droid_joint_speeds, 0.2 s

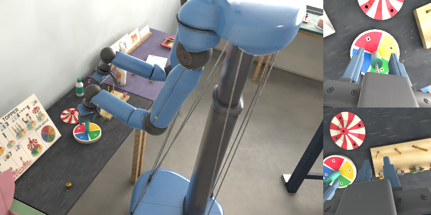R joints -5 -1 109 -6 -94 22, 480 -205 152, 25 -8 -97, -31 -95 0, 26. L joints -28 9 85 8 -75 -24, 493 -38 89, 22 -26 -94, -78 -62 -1, 50. Torso joints 721. Base. Camera 162 1113 1141, -1 -78 -62, -99 -8 12

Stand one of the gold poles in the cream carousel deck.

[0.00, -0.04, -0.19, 0.00, 0.23, 0.02, 0.73, 0.00, -0.01, 0.40, -0.01, -0.39, 0.05, 0.47, 0.000, 0.000, 0.000, 0.00]
